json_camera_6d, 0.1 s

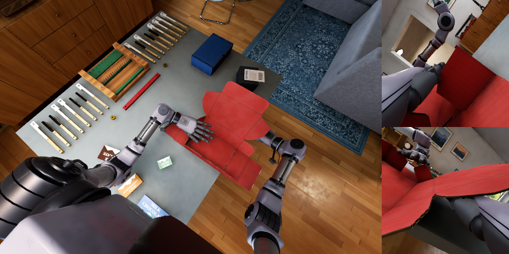R 311 41 780, -31 0 95, -61 -76 -20, 28, tips 55 104 74, 30 141 100, 5 153 102, -20 142 101, -44 122 85. L 36 33 776, 55 32 77, -70 -33 63, 29, tips 54 -104 74, 30 -143 97, 5 -153 102, -20 -145 97, -44 -122 85. Base. Camera 1523, 0 -32 -95
{"right": {"position": [0.311, 0.041, 0.780], "rotation": [-0.725, 0.646, -0.239, -0.614, -0.763, -0.202], "gripper": 0.028, "thumb": [0.055, 0.104, 0.074], "index": [0.030, 0.141, 0.100], "middle": [0.005, 0.153, 0.102], "ring": [-0.020, 0.142, 0.101], "little": [-0.044, 0.122, 0.085]}, "left": {"position": [0.036, 0.033, 0.776], "rotation": [-0.455, 0.890, -0.041, -0.700, -0.328, 0.634], "gripper": 0.029, "thumb": [0.054, -0.104, 0.074], "index": [0.030, -0.143, 0.097], "middle": [0.005, -0.153, 0.102], "ring": [-0.020, -0.145, 0.097], "little": [-0.044, -0.122, 0.085]}, "base": [0.000, 0.000, 0.000]}

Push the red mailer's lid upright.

{"right": {"position": [0.287, 0.051, 0.763], "rotation": [-0.645, 0.722, -0.252, -0.711, -0.687, -0.148], "gripper": 0.028, "thumb": [0.055, 0.104, 0.074], "index": [0.030, 0.144, 0.096], "middle": [0.005, 0.153, 0.102], "ring": [-0.020, 0.145, 0.097], "little": [-0.044, 0.122, 0.085]}, "left": {"position": [0.032, 0.042, 0.785], "rotation": [-0.448, 0.894, -0.008, -0.687, -0.339, 0.643], "gripper": 0.034, "thumb": [0.064, -0.100, 0.075], "index": [0.030, -0.144, 0.097], "middle": [0.005, -0.153, 0.102], "ring": [-0.020, -0.145, 0.097], "little": [-0.044, -0.122, 0.085]}, "base": [0.000, 0.000, 0.000]}
